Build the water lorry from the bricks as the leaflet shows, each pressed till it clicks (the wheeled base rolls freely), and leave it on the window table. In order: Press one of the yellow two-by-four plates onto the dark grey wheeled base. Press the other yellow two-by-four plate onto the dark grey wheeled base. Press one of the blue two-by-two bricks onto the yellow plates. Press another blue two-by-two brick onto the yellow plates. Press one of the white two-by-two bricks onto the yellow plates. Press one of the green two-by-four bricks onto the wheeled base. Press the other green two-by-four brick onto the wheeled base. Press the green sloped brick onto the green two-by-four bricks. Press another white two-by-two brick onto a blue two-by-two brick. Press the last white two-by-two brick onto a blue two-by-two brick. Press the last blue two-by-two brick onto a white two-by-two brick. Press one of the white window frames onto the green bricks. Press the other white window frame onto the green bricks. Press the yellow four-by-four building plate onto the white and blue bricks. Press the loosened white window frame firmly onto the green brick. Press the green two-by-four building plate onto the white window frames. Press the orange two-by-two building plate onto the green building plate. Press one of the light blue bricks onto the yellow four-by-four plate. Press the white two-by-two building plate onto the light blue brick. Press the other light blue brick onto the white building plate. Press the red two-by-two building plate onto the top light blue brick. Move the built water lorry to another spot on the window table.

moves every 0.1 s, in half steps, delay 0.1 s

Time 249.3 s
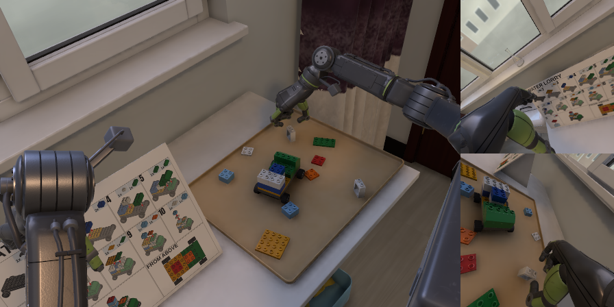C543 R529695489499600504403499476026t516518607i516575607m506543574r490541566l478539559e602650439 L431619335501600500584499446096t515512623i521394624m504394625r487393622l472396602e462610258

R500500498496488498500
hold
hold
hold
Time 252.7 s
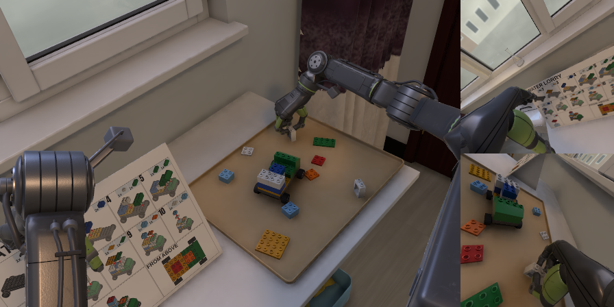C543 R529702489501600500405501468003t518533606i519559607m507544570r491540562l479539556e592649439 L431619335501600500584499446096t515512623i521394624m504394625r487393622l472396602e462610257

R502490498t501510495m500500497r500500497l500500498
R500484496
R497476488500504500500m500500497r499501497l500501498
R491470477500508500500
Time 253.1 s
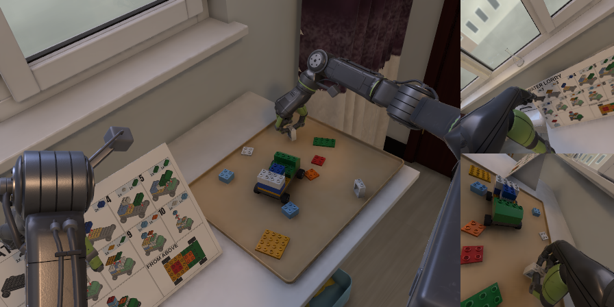C543 R529701489501600500405500468002t518534606i519559608m507544567r491540559l479539553e593649439 L431619335501600500584499446096t515512623i521394624m504394625r487393622l472396602e462610257

R485460459500520500500t501509496i502489495m500500497l500501499
R478454444500532500500
R475452436500540500500i501489494m500501498r500501499l500501499
R475452436500544500500
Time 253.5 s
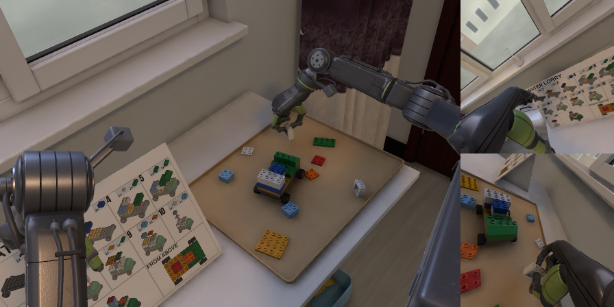C543 R526693481501600500402501482002t517534606i521558608m507544564r490540557l479540552e604651439 L431619335501600500584499446096t515512623i521394624m504394625r487393622l472396602e462610257

R475454438500546500500e538484500
R473456437498546500500r500502499l500501499
R473458435498546500500
R473462435500546500500
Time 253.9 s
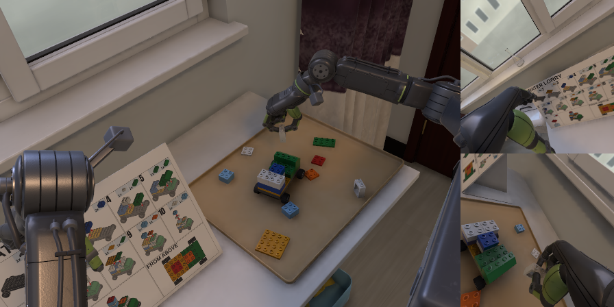C543 R520684467501600500401501516003t518534606i518558608m507545563r490541556l478541551e612648438 L431618335501600500584499446096t515512623i521394624m504394625r487393622l472396602e462610257

R470468429500544502500
R470484427498538502500
R478518446498526500500
R489548471500514500500
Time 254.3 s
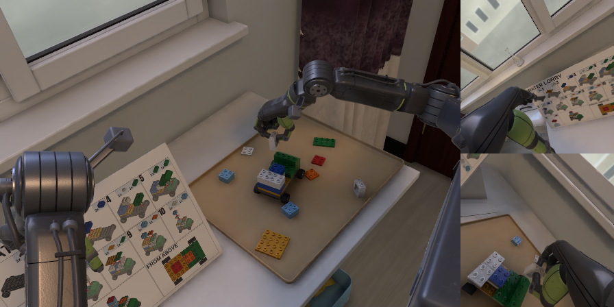C543 R513678452500600500412500547003t518534606i518558608m507545563r490543556l478542551e608651438 L431619335501600500584499446096t515512623i521394624m504394625r487393622l472396602e462610257

R496548486
R502530496
R502512500
hold
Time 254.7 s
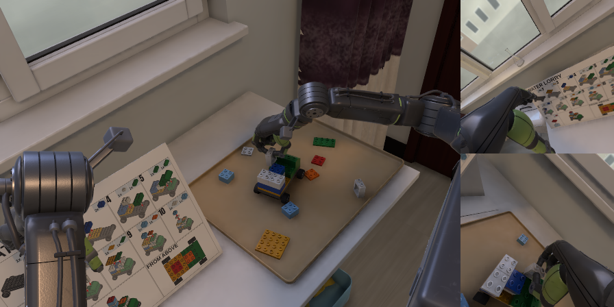C543 R512687448500600500415500552003t518534606i518558608m507545563r490543556l478542551e607655436 L431619335501600500584499446096t515512623i521394624m504394625r487393622l472396602e462610257

hold
R506498499503502506500
R510500501505502509500
R510502501505502509500
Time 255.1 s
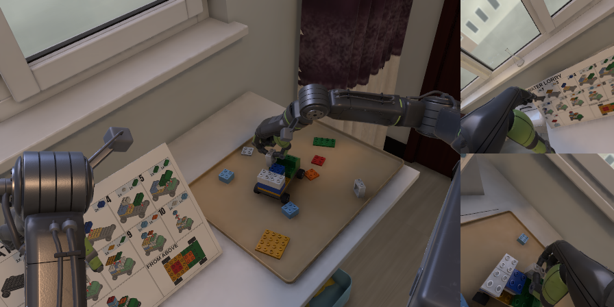C543 R512687448498600501415498553003t518534606i518558608m507545563r490543556l478542551e609656435 L431619335501600500584499446096t515512623i521394624m504394625r487393622l472396602e462610257

R506500499503500508500
hold
R502498500
hold
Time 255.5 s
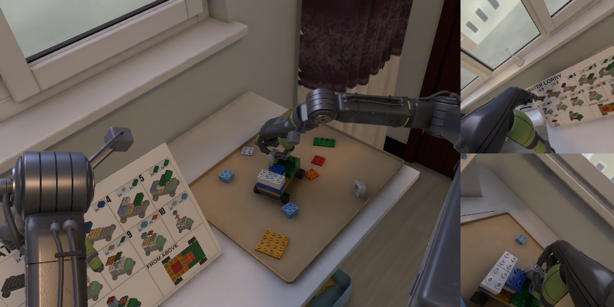C543 R513688449493600503415493553003t518534606i518558608m507545563r490543556l478542551e612655435 L431618335501600500584499446096t515512623i521394624m504394625r487393622l472396602e462610257

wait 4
R504498500
hold
hold
hold
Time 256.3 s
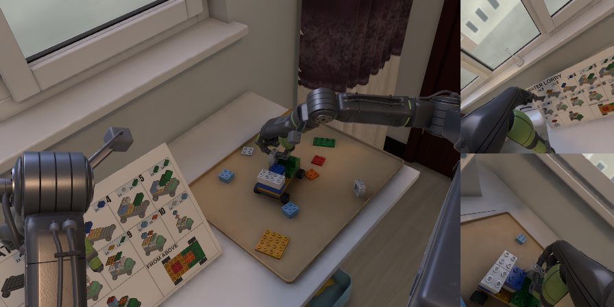C543 R513688449493600503415493553003t518534606i518558608m507545563r490543556l478542551e613655435 L431619335501600500584499446096t515512623i521394624m504394625r487393622l472396602e462610257

R502498498
hold
R502500498
hold
R502500500
R502500500
hold
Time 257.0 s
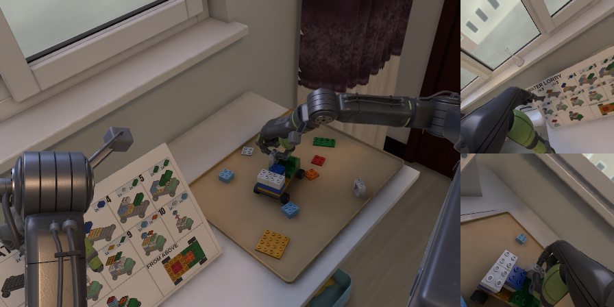C543 R513688449493600503415493553003t518534606i518558608m507545563r490543556l478542551e613655435 L431619335501600500584499446096t515512623i521394624m504394625r487393622l472396602e462610257

R504500498500498500500
R502500498500502500500i502489493
R498498500500504500500
R498500498t500508497
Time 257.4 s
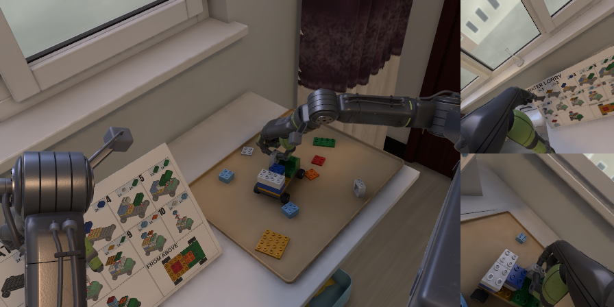C543 R514689449493600503416493553003t518534606i518558608m507545563r490543556l478542551e613655435 L431619335501600500584499446096t515512623i521394624m504394625r487393622l472396602e462610257

R502500498
R504502498500498500500
R502504500
R502504500
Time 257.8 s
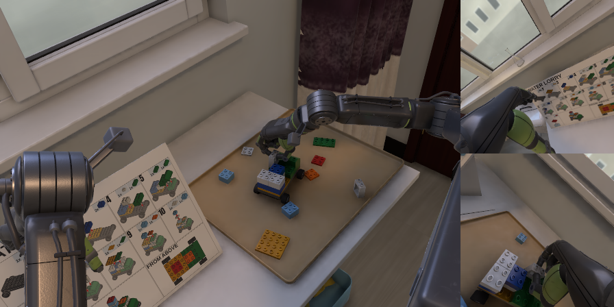C543 R513689449493600503416493553003t517533606i518558607m507545563r490543556l478542551e613656435 L431619335501600500584499446096t515512623i521394624m504394625r487393622l472396602e462610257

R502506500
R502504500
hold
hold
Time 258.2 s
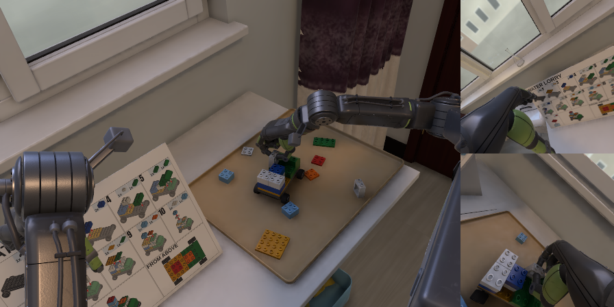C543 R513689449493600503416493553003t517533606i518558607m507545563r490543556l478542551e613656435 L431619335501600500584499446096t515512623i521394624m504394625r487393622l472396602e462610257

R502500498t500504498i501495497
R502498498t500501500i500499500
Rt500498500i500502500
R502496500t500495501i500503500
R502488500t500496500
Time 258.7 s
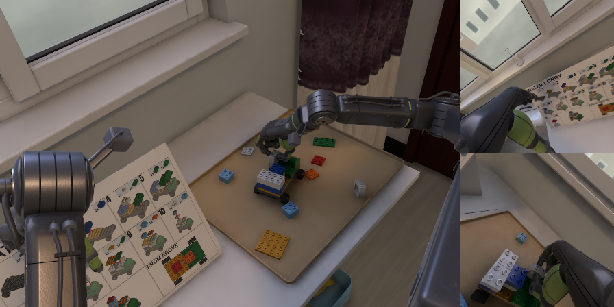C543 R513689449493600503416493553004t517533607i518560608m507545563r490543556l478542551e613656435 L431619335501600500584499446096t515512623i521394624m504394625r487393622l472396602e462610257

R500480500
R500476498t500500499i499502500m500499502r500499502l500499501
R502476498t500501500m500499506r500499504l500498504
R502484498m500498507l501497504
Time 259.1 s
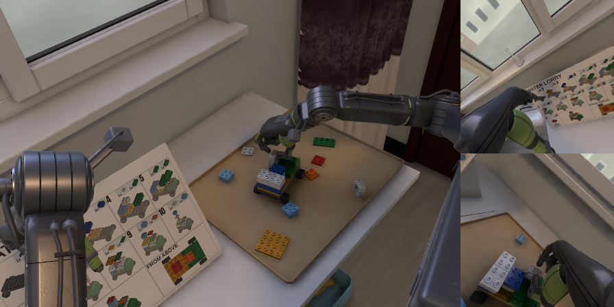C543 R513686449493600503416493553009t517529606i518562607m507544563r490543556l478542551e613655435 L431619335501600500584499446096t515512623i521394624m504394625r487393622l472396602e462610257

Ri500501500m500499507r500499506l501499505
Rm500500506
Rr500500504l500500502
Rt500505500i500495501m500501503r500499504l500499503
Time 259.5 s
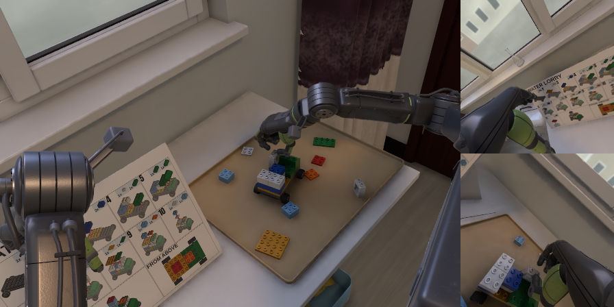C543 R513684449493600503416493553008t517530607i518564607m507543571r490541562l479540556e612654436 L431619335501600500584499446096t515512623i521394624m504394625r487393622l472396602e462610257

R500500500500500496500
R500500500497500492500
R500500498497500492500i501494500
R500502498497500492500t500501500i501494500
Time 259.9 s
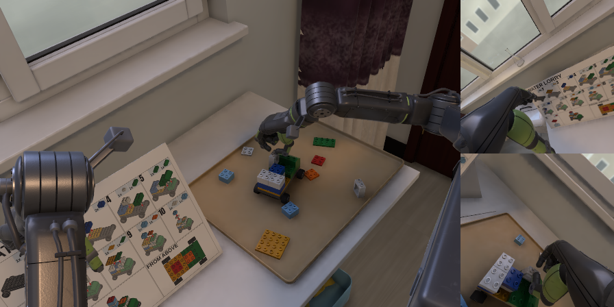C543 R513685449496600502415496553002t517534607i518559609m507543574r490540566l479539559e611654436 L431619335501600500584499446096t515512623i521394624m504394625r487393622l472396602e462610257

R502506500t500501499i501494499
R502510500t500502500i500495499
R502512498t500503500i500497499
R502512498t500499500i500499500
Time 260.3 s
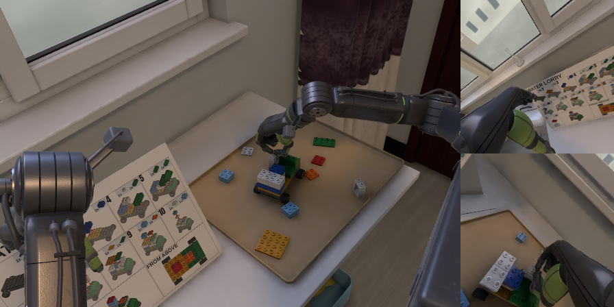C543 R513686449500600500415500553000t517536606i519553608m507544574r490540566l479539559e609655436 L431619335501600500584499446096t515512623i521394624m504394625r487393622l472396602e462610257

R502518498t501507496i501494497m500500499r500500498l500501499
R502520498t503514491i503487492m500500497r500500497l501501498
R504520498t503519488i504483488l501501497
R506518499m500500497r500500497
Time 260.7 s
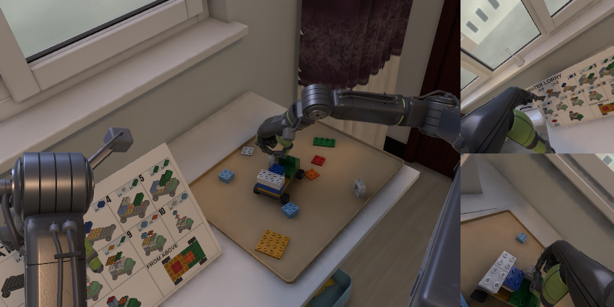C543 R513687449499600501415498553000t518536606i519552607m507544573r490540565l479539558e609655435 L431618334501600500584500446096t515512623i521394624m504394625r487393622l472396602e462610257

R506508499i504484489m500500497r500500497l500500498
R506498499m500500497l500500498
R504490498i504483489m500500497r500500497l500500498
R504484498
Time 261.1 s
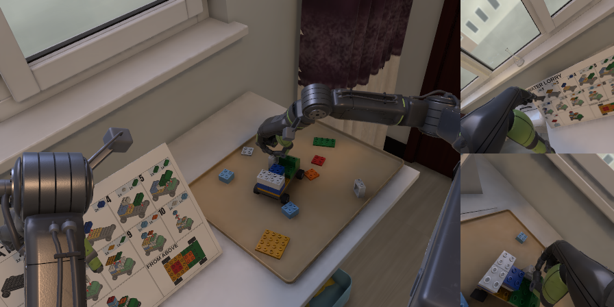C543 R513687449499600500415499553000t518536606i519552607m507544569r491540561l479540555e609655436 L431619335501600500584499446096t515512623i521394624m504394625r487393622l472396602e462610257

R504484498500500500500t502519487m500500497r500500497l500501498
R502490498
R500494498i504484487m500500497r499501498l500501498
hold
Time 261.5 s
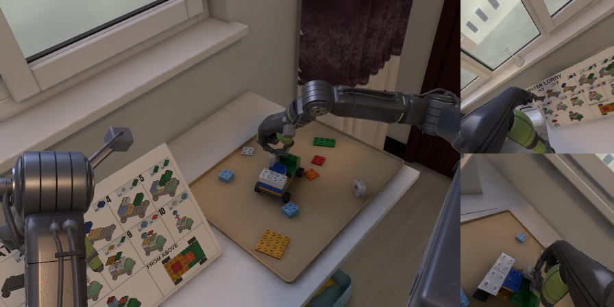C543 R514685449500600500415500553000t518536607i519551608m507544566r491540559l479540553e609654436 L431618335501600500584500446096t515512623i521394624m504394625r487393622l472396602e462610257

Rm500501498r500501499l500501498
hold
R502498498m500501498r500501499
R502504498
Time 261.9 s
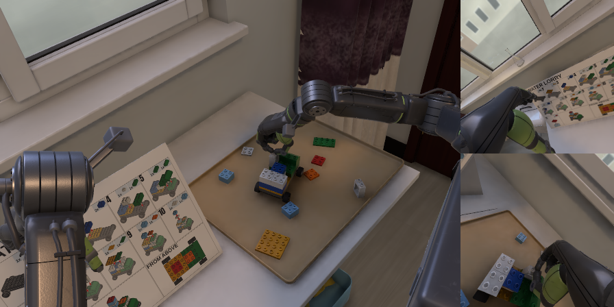C543 R513685449500600500415500553000t517536607i519551608m507545564r490541557l478542551e609654436 L431619335501600500584499446096t515512623i521394624m504394625r487393622l472396602e462610257

R502506500
R502506500r500502499
R502504498
hold
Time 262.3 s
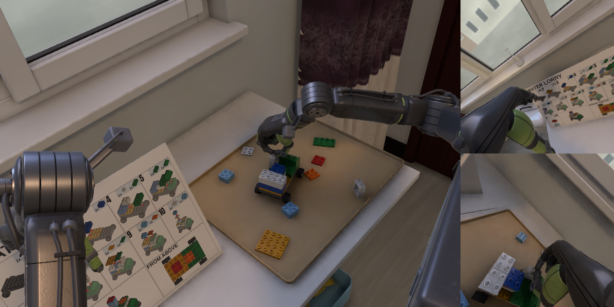C543 R513687449500600500415500553000t517536607i519551608m507545562r490542556l478542551e609655436 L431619335501600500584499446096t515512623i521394624m504394625r487393622l472396602e462610257

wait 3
Rt501510494i502491495
Rt500501500i500499500
Rt500498500i500502500
R502500498t500495500i499505500
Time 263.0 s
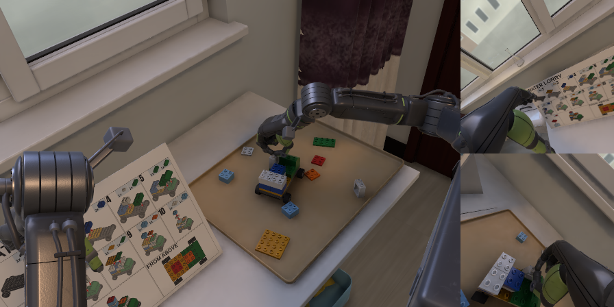C543 R513687449500600500415500553000t517536607i519551608m507545562r490543556l478542551e609655436 L431619335501600500584499446096t515512623i521394624m504394625r487393622l472396602e462610257

Rt500490500i498514500m500499503r500499502l500499501
Rt500490500i498518500m500499506r500497503l500498505
Rt500493501i498517499r500499505l500499504
Rt500499500i499506500m499500506r500499503l501498504
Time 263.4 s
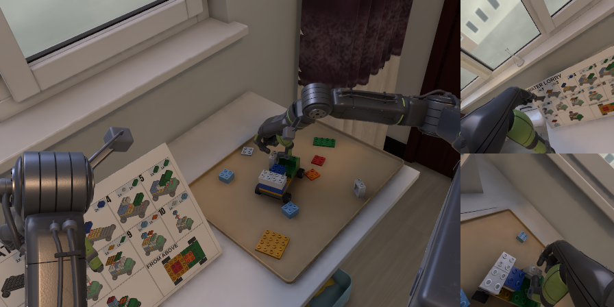C543 R513687449500600500415500553013t517527607i517566608m507544566r490541558l478540553e609655436 L431619335501600500584499446096t515512623i521394624m504394625r487393622l472396602e462610257

Ri500499500m499500506r499501505l501499504
R502496500i500496501r500499505l501499504
Rm500500504r500499505
hold
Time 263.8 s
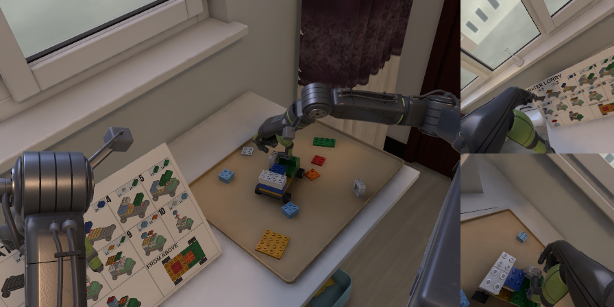C543 R513687449500600500415500553014t517527607i517568608m506544573r490541564l479539558e609655436 L431619335501600500584499446096t515512623i521394624m504394625r487393622l472396602e462610257

R500492498i500499500l500500501
R500488498
R502484498
R502482500
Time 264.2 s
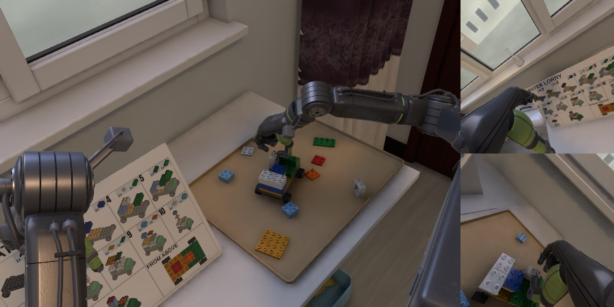C543 R513686449500600500415500553013t517527607i517567608m506544574r490540566l479539559e609655436 L431619335501600500584499446096t515512623i521394624m504394625r487393622l472396602e462610257

R502486500
R502492498
hold
hold
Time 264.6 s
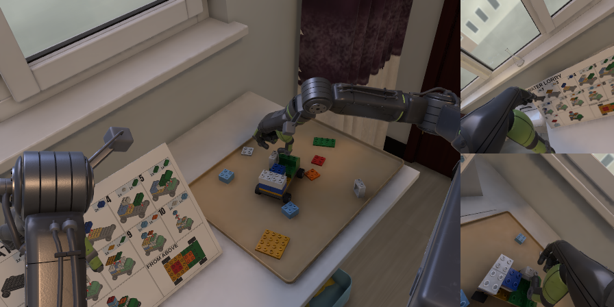C543 R513684449500600500415500553013t517527607i517567608m506544574r490540566l479539559e609654436 L431619335501600500584499446096t515512623i521394624m504394625r487393622l472396602e462610257

hold
R500494500
R500490500
hold
hold
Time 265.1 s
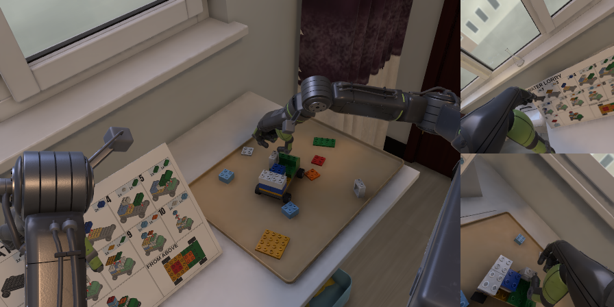C543 R513683449500600500415500553013t517527607i517567608m506544574r490540566l479539559e608654436 L431619335501600500584499446096t515512623i521394624m504394625r487393622l472396602e462610257

R502498498
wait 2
Re493522491
Re483546478
Re476556468
Re472556463
